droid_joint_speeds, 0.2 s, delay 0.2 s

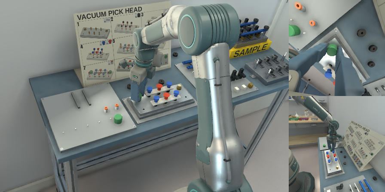R joints 10 29 102 -1 49 136, 563 -94 41, -1 -1 -100, 56 -83 0, 28. Torso joints 104. Camera -151 403 824, 60 -44 -67, -51 -86 11

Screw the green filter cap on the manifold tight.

[0.00, 0.01, -0.02, -0.01, 0.01, 0.02, 0.52, 0.000]
